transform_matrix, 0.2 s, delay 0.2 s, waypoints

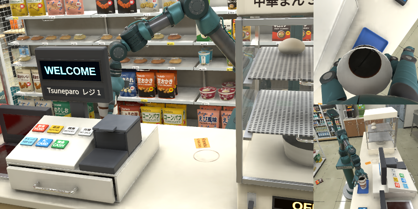R 359 -560 108, 13 -22 -97, -85 -52 0, 99, tips 0 -62 144, 35 95 135, 12 55 147, -12 54 147, -35 95 135. Camera 1770 197 701, -87 -33 -35, -33 94 -8
matrix: 0.501 -0.855 0.135 0.359 -0.826 -0.519 -0.221 -0.560 0.259 -0.001 -0.966 0.108; gripper: 0.099; thumb: 0.000 -0.062 0.144; index: 0.035 0.095 0.135; middle: 0.012 0.055 0.147; ring: -0.012 0.054 0.147; little: -0.035 0.095 0.135

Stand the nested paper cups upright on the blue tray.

matrix: 0.507 -0.852 0.133 0.358 -0.822 -0.524 -0.225 -0.558 0.261 0.004 -0.965 0.110; gripper: 0.101; thumb: 0.000 -0.064 0.145; index: 0.035 0.103 0.129; middle: 0.012 0.059 0.147; ring: -0.012 0.058 0.147; little: -0.035 0.103 0.129
